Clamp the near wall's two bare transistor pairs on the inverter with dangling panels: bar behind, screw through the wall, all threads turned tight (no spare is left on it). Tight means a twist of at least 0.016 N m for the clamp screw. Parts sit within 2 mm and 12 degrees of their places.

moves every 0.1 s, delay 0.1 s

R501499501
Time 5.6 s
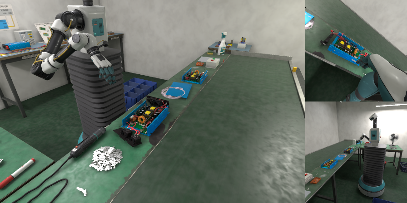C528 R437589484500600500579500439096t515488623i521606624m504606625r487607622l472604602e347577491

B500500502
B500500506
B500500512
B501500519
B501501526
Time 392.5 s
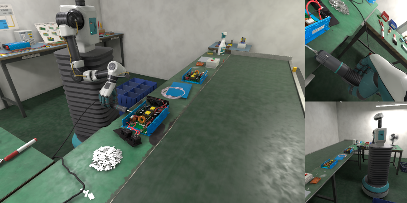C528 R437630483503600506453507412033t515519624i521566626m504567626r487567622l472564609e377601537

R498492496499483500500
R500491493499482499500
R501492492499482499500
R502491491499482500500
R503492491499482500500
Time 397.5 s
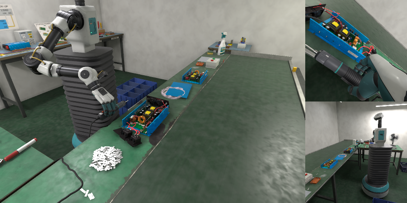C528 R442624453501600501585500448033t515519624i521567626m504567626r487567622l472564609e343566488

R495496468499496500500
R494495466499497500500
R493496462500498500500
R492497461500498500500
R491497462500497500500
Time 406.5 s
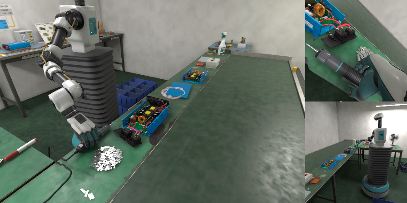C528 R430632406501600500590500456048t515513624i521575626m504575626r488575622l473574610e366564481

Rl500502500
Ri500499500
hold
Rt500501500
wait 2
R501497502t500496500i500504500m500504500r500504500l500504500
R501495501
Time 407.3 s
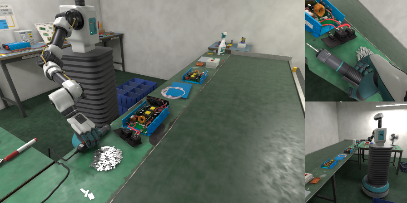C528 R430632406501600500590499456051t515514624i521580625m504580625r488580622l473582609e366564481

R501491501t500497500
R500487501
R499481502
R499475503
R499469502
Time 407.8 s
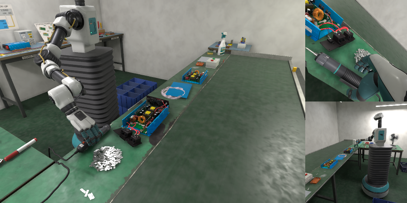C528 R431627406501600500590499456058t515511624i521583625m504584625r488584622l473586609e364562480

R500466503499499501500
R503468507495496504500
R507473513491492506500
R510481517489490507500
R511486519488489507500
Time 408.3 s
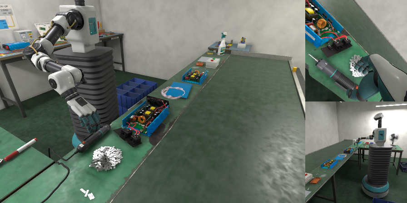C528 R432613409495600492593501462058t515511624i521583625m504584625r488584622l473586609e355553477

R511492520487489506500
R512496521487489504500
R512499522488488503500
R513500524488488503500
R513500526488489502500
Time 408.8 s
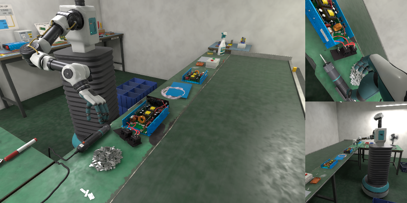C528 R438611417491595469598503481058t515511624i521583625m504584625r488584622l473586609e351553477

R514500528488489501500
R514499529489489500500
R514499530489488500500
R513499532489488499500
R512500531490490498500
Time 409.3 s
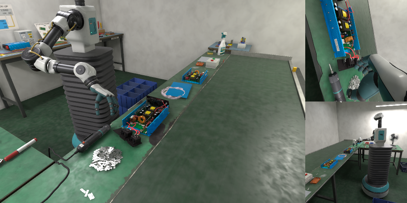C528 R445611431498586449600502500058t515511624i521583625m504584625r488584622l473586609e348560482

R507500521493494499500
R503499509497497499500
hold
hold
hold
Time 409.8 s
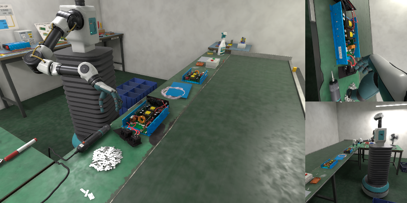C528 R448611437505581442600500508058t515511624i521583625m504584625r488584622l473586609e346565486

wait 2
Rt500497501i500503501m500495499r500499500
Rt500491501i498511501m500479490r500484495l501492501
Rt500484500i496517500m501467472r501463477l504471494
Rt500482498i495517498m502469459r502461458l506454472
Rm502485466r502477457l504466457
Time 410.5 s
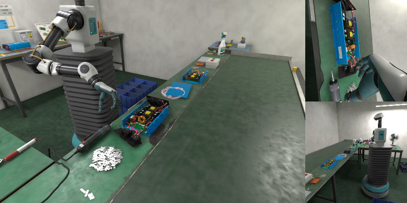C528 R448611437505582442600500508065t515497625i518599626m505554604r488553606l476563606e346565486

Rt500494498m501495480l502486463
Rm500499492
Rm500499496
Rr500500498l501500498
Rl501500498
Rr500500498
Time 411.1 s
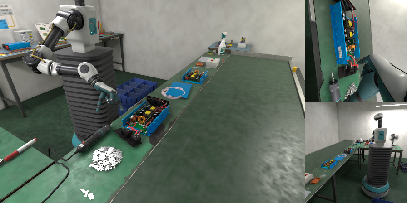C528 R448611437505582442600500508072t515488623i515605624m506544574r490540569l479538563e346565486

Rr500500498l500500498
B500499498
B501496489
Rr500501499l500501499 B502491474
B503485460
B504480448
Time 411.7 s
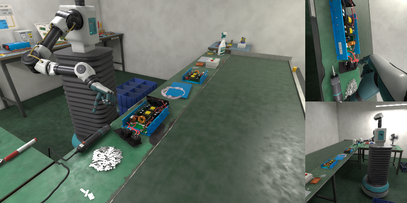C528 R442611433502581442600500504072t515488623i515605624m506544574r490540567l479539560e342565485

B504477439
B505474432
B505473430
B504475431
B504476435
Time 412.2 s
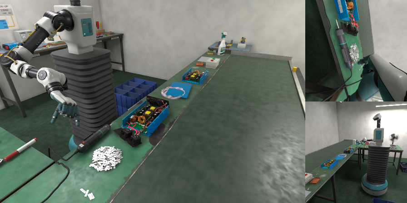C528 R400611408489582443598500481072t515488623i515605624m506544574r490540566l479539560e315565483

B504479444
B503483454
B502488468
B502493483
hold
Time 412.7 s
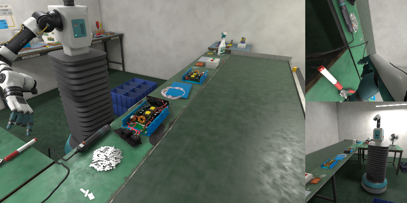C528 R361611397478582447592500462072t515488623i515605624m506544574r490540566l479539560e292565487

hold
hold
hold
hold
hold
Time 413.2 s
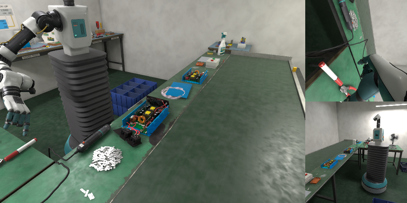C528 R359611397477582447592500461072t515488623i515605624m506544574r490540566l479539560e291565487

hold
hold
hold
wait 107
R500503499t500516502i499484502
R500509498t500518502i499482502
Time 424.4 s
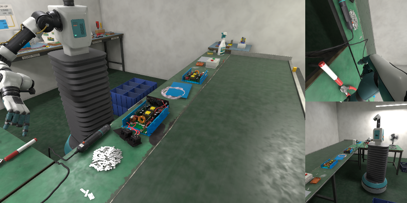C528 R359611397477582447592500461071t515489623i515604624m506544574r490540566l479539560e291565487

R500513497t500515501i500486501
R500515497t500511500i500490500
R499516497t500512500i500490500
R499516497t500513500i500490500
R500515498t500503500i500498500
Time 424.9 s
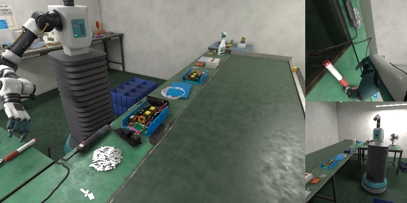C528 R359619395477582447592500461034t515514625i515580626m506544574r490540566l479539560e296572489

R500514499t501511498i501488498m500500498r500500498l500500498
R501513500t500502500i500496500m500499500r500500499l501500500
R500512501i500498500m500500501
R500511501t501509498i501490498m500500499r500500499l500500499
R500510501t501500500i500501500m500500501r500500501l500500501
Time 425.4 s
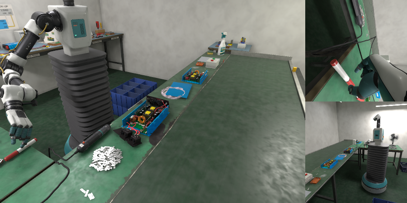C528 R359626394477582447592500461023t515520624i515573625m506543574r490540565l479539559e300578492

R501508501t500498500i500503500m500500501r500500501l500500501
R501507501i499506501
R501504501
R500504501
hold
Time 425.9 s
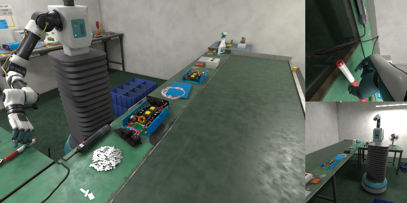C528 R359631394478582447592500461023t515521624i515574625m506543574r490540566l479539560e303581494

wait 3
R500499501
R500500501
R501501501501499500500
R501501501
R500501500
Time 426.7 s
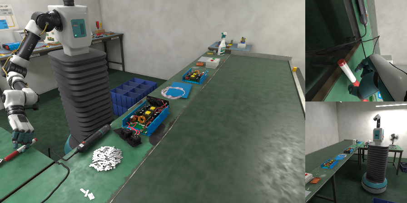C528 R359632394478582447592500462023t515521624i515574625m506543574r490540566l479539560e304581494

R500501501
hold
hold
hold
R501500500t500502500i500498500
R501501500t500506499i501493499m500500498r500500498l500500498
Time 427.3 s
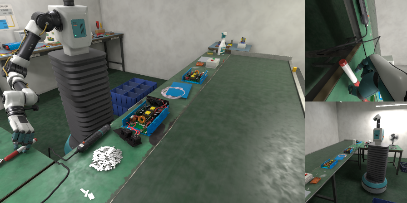C528 R359633394478582447592500462023t515521624i515574625m506543574r490540566l479539560e304581494

Rt500505500i500495500m500501500r500501500l501500500
R501499501i500496500m500500501r500500501
Rt500502501i500496501m500500501r500500501l500500501
Rt500503500i500495500
Rt500504500i500494500
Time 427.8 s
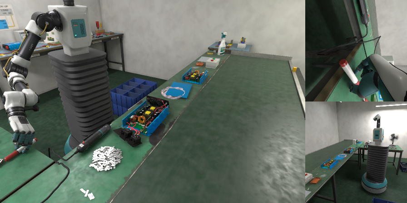C528 R359633394478582447592500462015t515526624i515568626m506543574r490540566l479539560e305582494

Rt500504500i501493500
Rt500504500i501493500
Rt500504500i501492499
Rt500504500i501491499
Rt500501500i501496499
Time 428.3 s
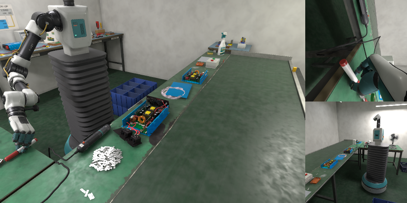C528 R359633394478582447592500462006t515531624i515561626m506543574r490540566l479539560e305582494

R500500501500500500500t500505498i501492497m500500499r500500499l500500499
Rt501510497i502488496m500500497r500500497l501500497
Rt501511497
Rm500500497r500500497l501501497
Rm500500497r500500497
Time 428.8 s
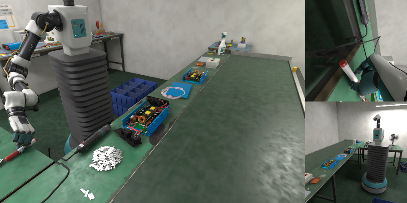C528 R359633394479582447593500462005t515532624i516559626m506544572r490540564l479539557e305582494

Rm500500497r500500497l500500498
Rm500500497r500500497l500500498
hold
Rm500500497r500501497l500501498
hold
Rm500500497r500501498l500501498
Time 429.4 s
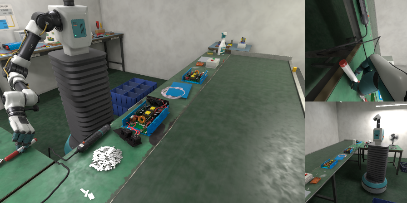C528 R359633394479582447593500462005t515532624i516559626m507544566r490541558l479541553e305582494

R499499501
R500498502m500501498r500501499
R500497502
R500496501t501509497i502491497m500501499r499501499
R501494501t501506498i501494498
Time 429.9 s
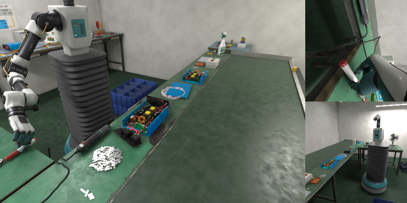C528 R359633394478582447592500462006t515532624i516559626m507545563r490542557l478541552e304582494

R503492501t500505499i500495499m500499502r500500501l500500501
R504491500m500499503r500500502l501499502
R504490499m500499503r500500503
R504492500i501494498m500500502l501499502
hold
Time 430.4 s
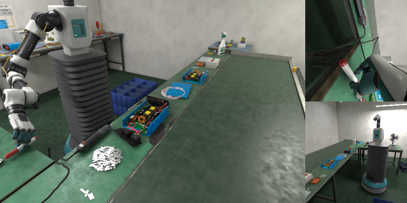C528 R360630394478582447592500462006t515531625i515559626m507544566r490542559l479540553e304581493

hold
hold
R502496497
R504494492
R508493486
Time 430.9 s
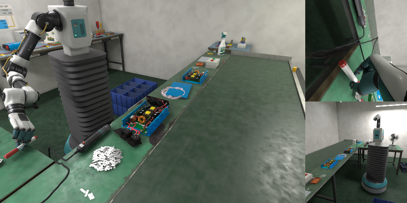C528 R361629393478582447592500462006t515531625i516559626m507544567r490542560l479540554e305581493

R511493481
R514494475
R515495471
R517497468t501507498m500500501
R517499467i501494498
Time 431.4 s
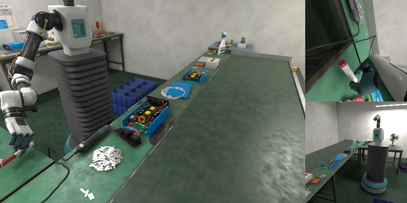C528 R367627381478582447592500462006t515531625i516559626m507544567r490542560l479540554e318582486

R518500468t501508498i501493498m500500499r500500499l500501499
R516501469t501509497i502491497m500500498r500500498l500501498
R514503474t501510497i502490497m500500497
R511505479t501511497i502489497m500500497r500501498l500501498
R508506486r500501498
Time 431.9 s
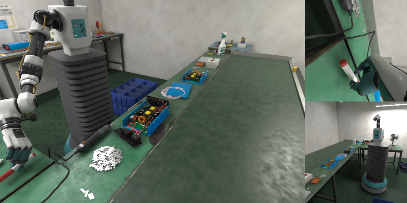C528 R375629365478582448593500462005t516532624i516559626m507544565r490542558l479541553e340577475

R505505492m500501498
R503504497i501489496
R501502500t500507498i500492497
R500500502t500504499i500495498m500499502r500500501l500499501
Rt501505499m500499503r500499502l501499502
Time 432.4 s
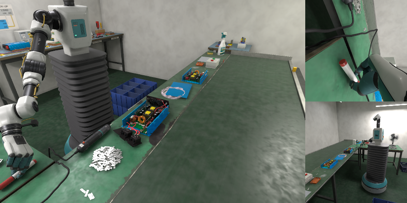C528 R377632361478582447593500462006t516532624i516559626m507545563r490543556l478542551e350571470

Rm500499503r500499502
Rm500500502r500499502l501499502
hold
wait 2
R499497503t500506498i501495499m499500501
hold
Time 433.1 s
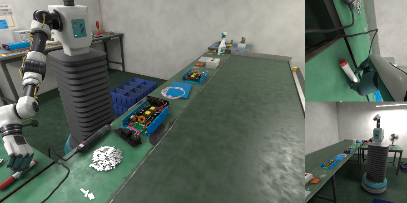C528 R377633361478582447592500462006t516531624i516559626m507544566r490541560l479540554e350571470

hold
hold
hold
hold
R500498502
R500499502499500499500
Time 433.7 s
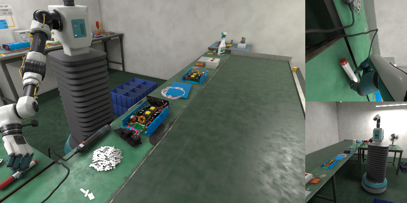C528 R377633361478582447592500462005t516532624i516560626m506544567r490541560l479540554e349571470

hold
R500499502
R500499502
hold
R500497502
